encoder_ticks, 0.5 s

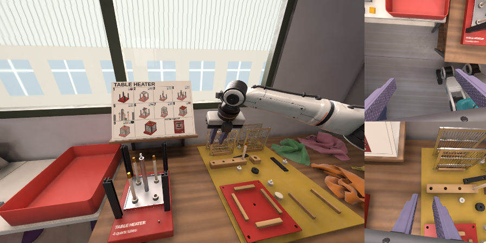R joints 111 59 -97 101 82 -87 61, 546 -344 225, 39 -13 -91, -33 -94 -1, 32. L joints 155 52 -123 91 128 -111 35, 380 329 395, 0 0 -100, 0 -100 0, 128. Torso joints 306. Base. Head -21 24. Camera 157 -33 530, 86 -32 -40, -35 -94 0
3310,2721,946,3203,2979,1061,2742,32,3816,2637,651,3084,3501,781,2445,128,306,0,0,2048,1814,2318

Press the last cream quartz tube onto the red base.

3284,2798,934,3073,2931,1077,2677,32,3816,2636,651,3082,3501,780,2445,128,305,0,0,2048,1814,2318
